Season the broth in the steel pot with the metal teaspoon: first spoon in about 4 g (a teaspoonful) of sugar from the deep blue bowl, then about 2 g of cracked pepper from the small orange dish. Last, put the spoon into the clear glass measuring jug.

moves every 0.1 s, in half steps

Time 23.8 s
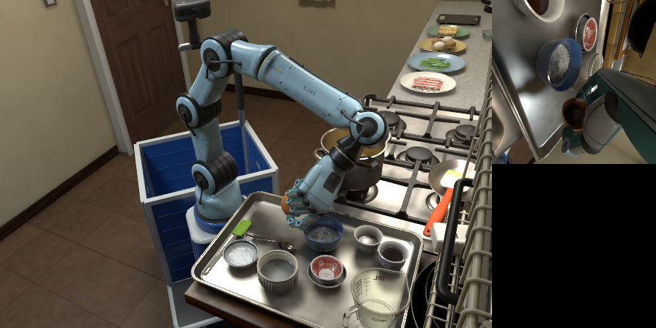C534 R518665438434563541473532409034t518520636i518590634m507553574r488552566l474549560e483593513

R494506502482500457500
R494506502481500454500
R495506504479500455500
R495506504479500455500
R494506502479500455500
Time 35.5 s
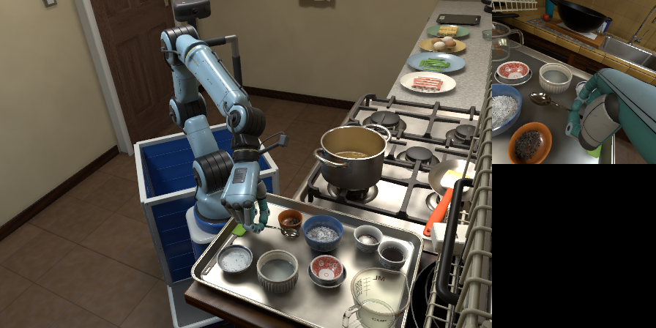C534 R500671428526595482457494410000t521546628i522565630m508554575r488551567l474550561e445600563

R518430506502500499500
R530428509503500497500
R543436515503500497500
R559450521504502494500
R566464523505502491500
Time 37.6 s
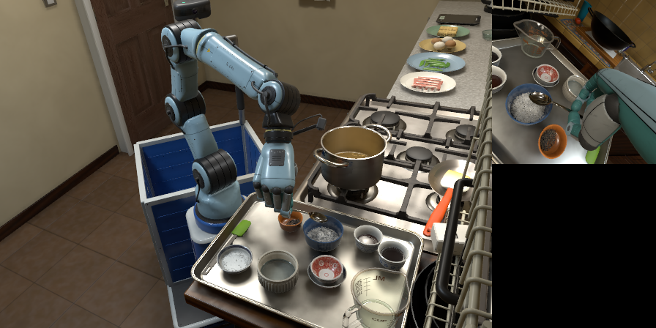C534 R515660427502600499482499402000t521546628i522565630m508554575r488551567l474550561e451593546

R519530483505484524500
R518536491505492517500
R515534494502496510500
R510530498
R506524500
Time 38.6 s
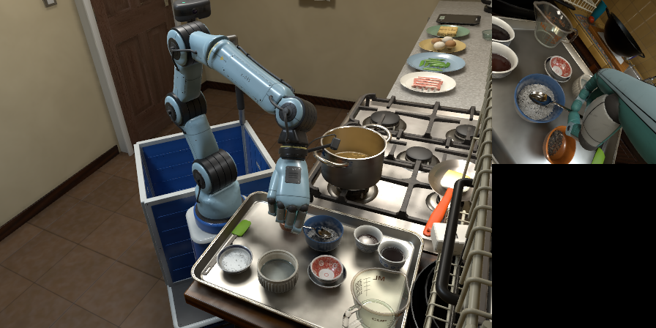C534 R518670425489599502489501401000t521546628i522565630m508554575r488551567l474550561e457592538

Rt501503499m500499502r500500501l501499501
hold
hold
hold
Rt501502498i501497498m500500501r500500501
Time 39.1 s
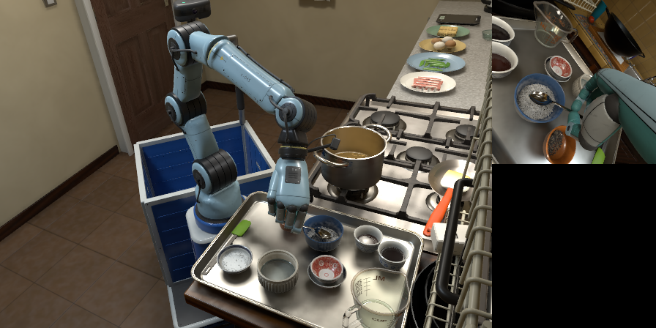C534 R518670425489599502489501401000t521546628i522565630m508553577r488551568l474549562e456592538

Rt500501499i500499499
Rt500500501i500501500m500500499r500500499
Rt500499500m500500499r500500499
Ri500501500
Rt500498500i500501500
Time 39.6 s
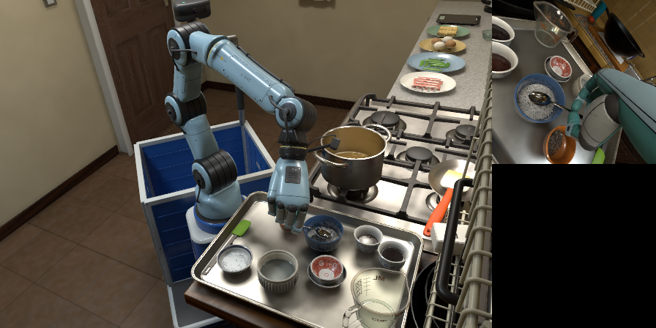C534 R518670425489599502489501401000t521545628i522566630m508553577r488550568l474549562e456592538

Rt500497500i500502500
Rt500495500i499506500m500500502r500500501l500500501
Rm500499506r500500504l501498503
Rm500500507r500500505l501497504
Rm500500507r500498507l500499505
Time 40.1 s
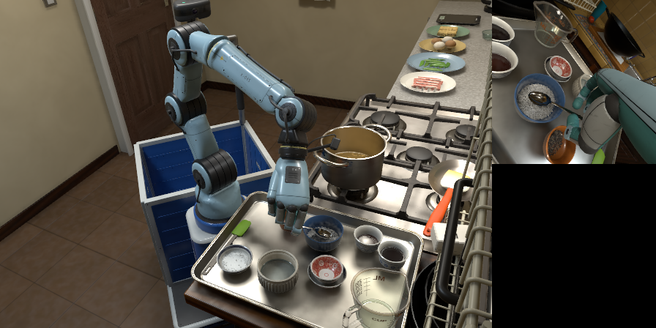C534 R518670425489599502489501401004t521540628i521572630m508552582r488550572l475547565e456592538

Rm500500506r500497504l500500504
Rr500498504l500501503
Rl500500502
Rl500500502
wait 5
R498492501
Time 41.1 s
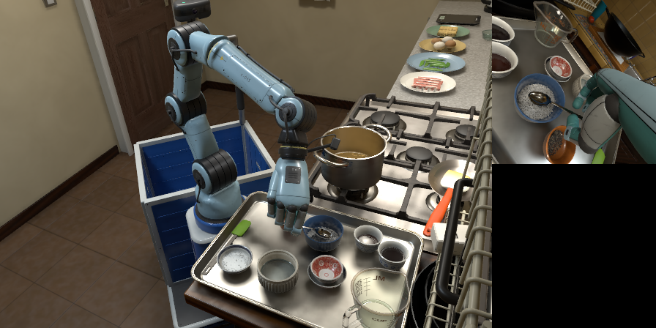C534 R518670425489599502489501401004t521540628i521572630m508552588r488548578l474547571e456592538

R494482500
R486462502
R479448502
R474436504
R474434504
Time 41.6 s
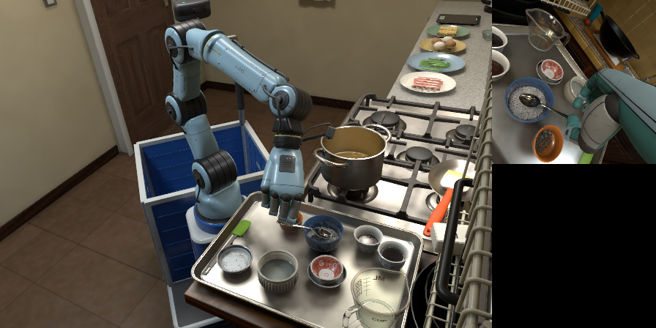C534 R515661426489599502489501401004t521540628i521572630m508552588r488548578l474547571e455591541

R478444505
R484460502
R490476502
hold
hold
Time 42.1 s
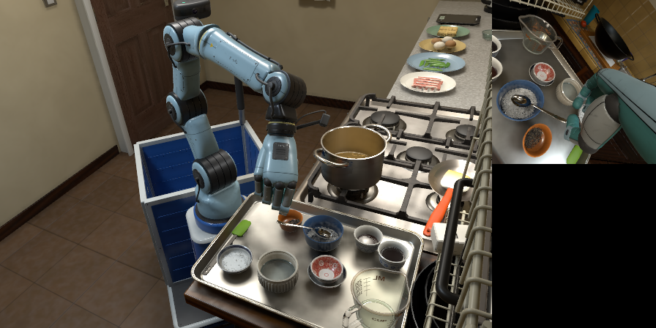C534 R512654426489599502489501401004t521540628i521572630m508552588r488548578l474547571e453591543

hold
hold
hold
hold
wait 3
Rt500498503i499503504
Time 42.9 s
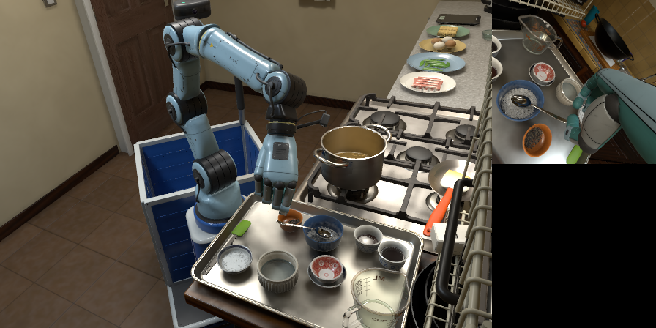C534 R512654426489599502489501401005t521540628i521573630m508552588r488548578l474547571e453591543

Rt500489512i497515514
Rt500472520i496534519
Rt501460516i497539512
Rt499466507i501530503
Rt497478499i501515498
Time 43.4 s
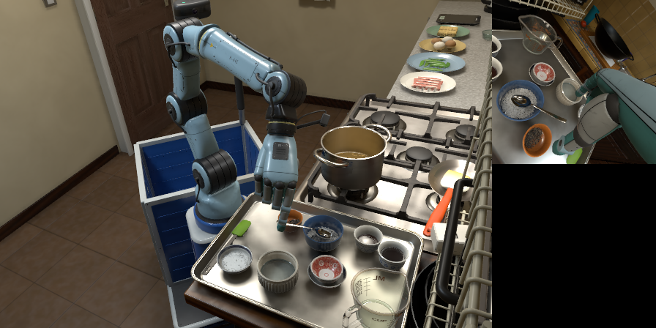C534 R512654426489599502489501401073t520495649i518620649m508552588r488548578l474547571e453591543

Rt497489497i501507498
hold
Ri500502500
hold
Rt500499500
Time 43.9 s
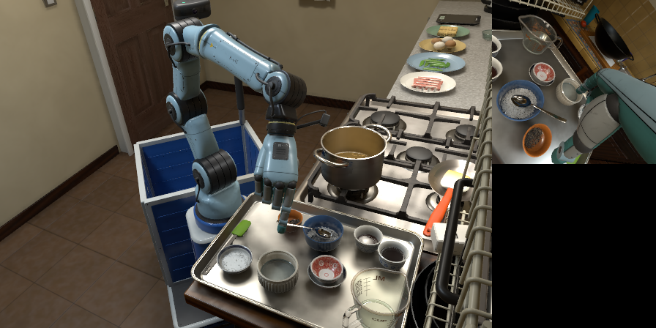C534 R512654426489599502489501401083t518488646i518624648m508552588r488548578l474547571e453591543

Rt500507502i500494502
R499500498503506497500t500511502i500490502
R497498497508512492500t500513501i500489501
R493498494514520488500t500512500i500491500
R491496493521528483500t500510499i500492499
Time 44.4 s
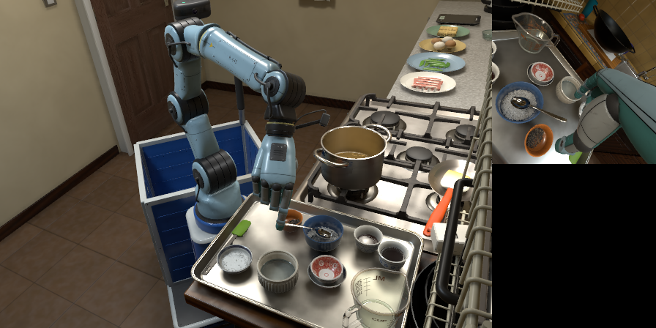C534 R512654426494600507482506402059t518504648i518610650m508552588r488548578l474547571e454590542

R488496492524532479500t500509500i500491500
R488496492526536479500t500510500i500490500
R486498493526536479500t500510500i500490500
R488496492526536479500t500510500i500489500
R486496493526536479500t500510500i500489500
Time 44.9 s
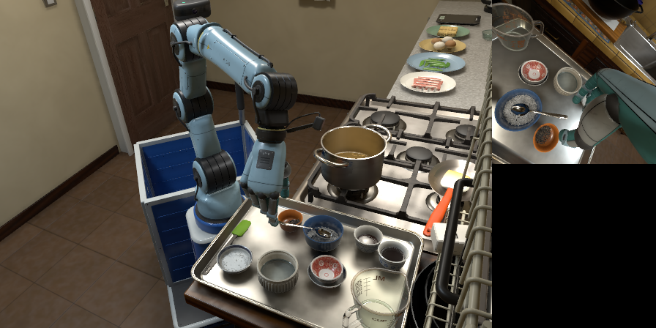C534 R510653425514596524461527412036t518519648i518593649m508552588r488548578l474547571e459589537

R488496492526534479500t500509500i500489500
R486498493526534479500t500509500i500490500
R487498495526534479500t500509500i500490500
R487498495528536478500t500510500i500494500
R487498495528536478500t500503500i500494500
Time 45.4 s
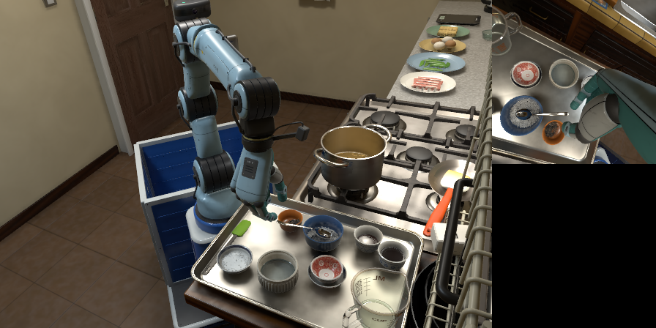C534 R509652425536587535447550431014t518533648i518579650m508552588r488548578l474547571e462588531

R487500495526536479500t500504500
R487498495526534479500t500505499i500493499l501500499
R488500496526534479500t500501500i500499500l501500500
R488500496526534479500t499500500i500501500
R486500497526536479500t500499500
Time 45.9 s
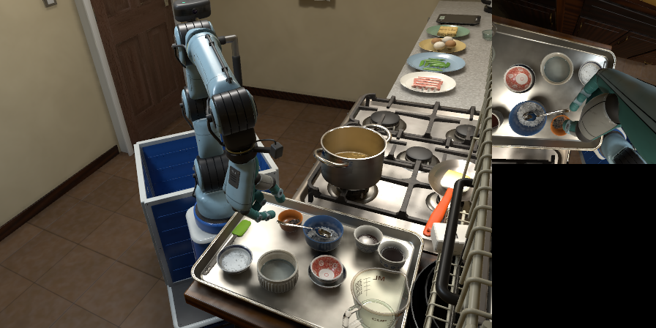C534 R507652424555574538442567453009t518536648i518575649m508552588r488548578l475547571e463588525

R488500496526536479500
R486498497528536478500
R488500498528534478500
R487500499526534479500
R488502498526534479500
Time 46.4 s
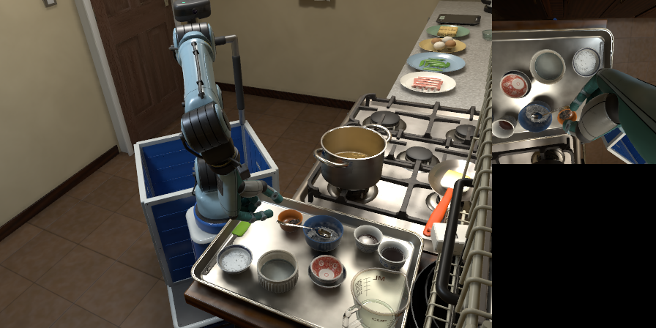C534 R506651423575557534445582482010t518536648i518575649m508552588r488548578l475547571e462588521

R489512500526534479500
R494528500524532479500
R499550503517524484500
R505564502510514492500
R508564503
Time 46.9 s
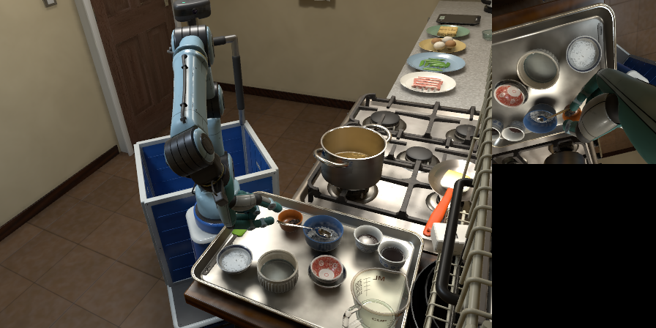C534 R506658423587543524455589505010t518536648i518575649m508552588r488548578l475547571e461589519

R508552503502502499500
R503532503
hold
hold
hold
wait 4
